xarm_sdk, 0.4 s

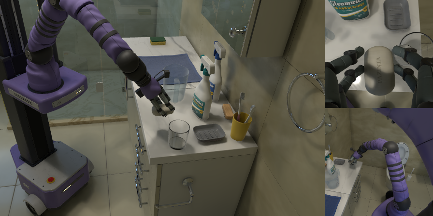R 683 81 266, 39 44 -81, 74 -67 0, 45, tips 18 -31 147, 18 30 147, -18 33 147, -18 -34 147. Camera 1142 -719 937, -41 69 -60, 83 55 6
arm.set_servo_cartesian([683.2, 81.2, 266.2, -179.8, -36.1, 47.8])
arm.set_gripper_position(305)
arm.move_thumb(18.4, -30.9, 146.5)
arm.move_index(18.4, 30.4, 146.6)
arm.move_middle(-18.4, 33.1, 146.8)
arm.move_ring(-18.4, -33.6, 146.8)

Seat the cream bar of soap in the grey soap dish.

arm.set_servo_cartesian([753.2, 121.4, 297.8, -179.8, -36.0, 46.5])
arm.set_gripper_position(309)
arm.move_thumb(18.4, -31.2, 146.6)
arm.move_index(18.4, 30.7, 146.6)
arm.move_middle(-18.4, 19.6, 143.9)
arm.move_ring(-18.4, -19.1, 143.8)
